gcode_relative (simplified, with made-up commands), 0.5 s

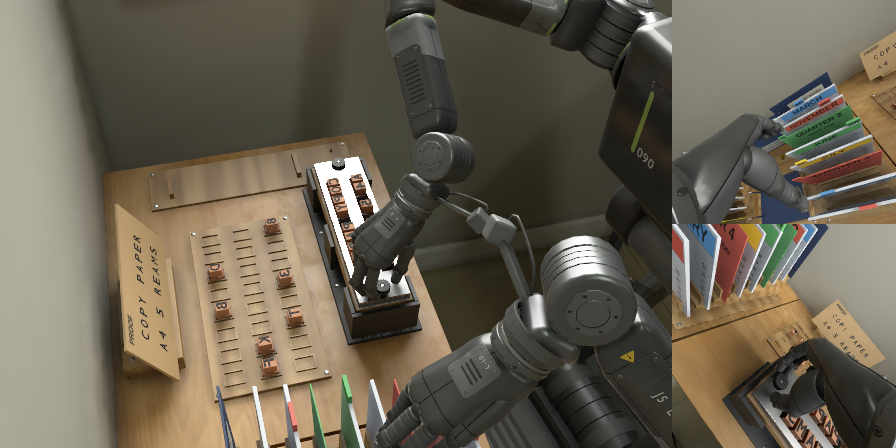R 446 -103 94, -1 0 -100, 97 23 -1, 30, tips 15 24 125, 23 69 126, 6 69 125, -10 40 66, -21 39 60. L 551 230 324, -1 0 -100, -100 0 1, 96, tips 15 12 123, 21 -106 124, 4 -106 125, -13 -107 122, -28 -104 102. Base. Camera 777 508 1015, -25 -61 -75, -93 37 1

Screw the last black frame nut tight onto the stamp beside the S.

T1 G91 G1 X0.2 Y0.2 Z0.1 A-0.2 B-0.5 C10.1 S29.9
T2 G91 G1 X0.1 Y-0.4 Z0.0
